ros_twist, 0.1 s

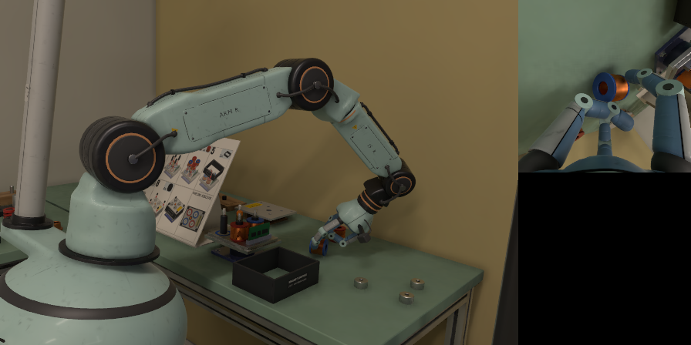R 524 -46 27, -22 57 -79, -30 73 61, 56, tips 0 27 100, 34 20 147, -35 20 147. Base. Camera -477 -728 472, 72 66 -22, 68 -73 5

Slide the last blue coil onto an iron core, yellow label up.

twist: {linear: {x: -0.001, y: 0.001, z: -0.012}, angular: {x: 0.00, y: 0.00, z: 0.00}}
gripper: {position: 0.056}
thumb: {thumb_x: 0.000, thumb_y: 0.000, thumb_z: 0.000}
index: {index_x: 0.000, index_y: 0.000, index_z: 0.000}
middle: {middle_x: 0.000, middle_y: 0.000, middle_z: 0.000}
cmd_vel: {linear: {x: 0.000, y: 0.000}, angular: {z: 0.00}}
